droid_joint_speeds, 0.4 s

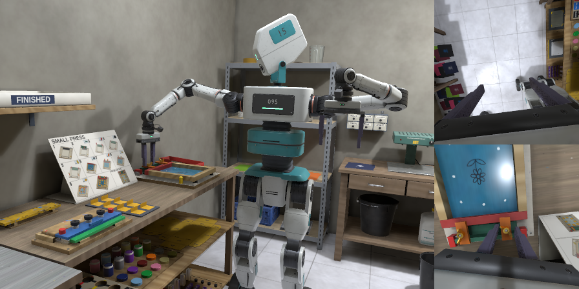R joints 47 112 -84 90 -71 57 -101, 195 -667 860, 0 1 -100, 96 -28 0, 44. L joints 112 70 -91 114 -74 105 -134, 380 330 1079, 0 0 -100, 0 -100 0, 128. Torso joints 383. Base. Camera 1834 418 1275, -91 -38 -15, -39 92 3

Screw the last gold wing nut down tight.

[0.00, 0.02, -0.01, 0.03, -0.02, -0.03, 0.02, 1.00, 0.00, 0.00, 0.00, 0.00, 0.00, 0.00, 0.00, 0.00, 0.000, 0.000, 0.000, 0.000]
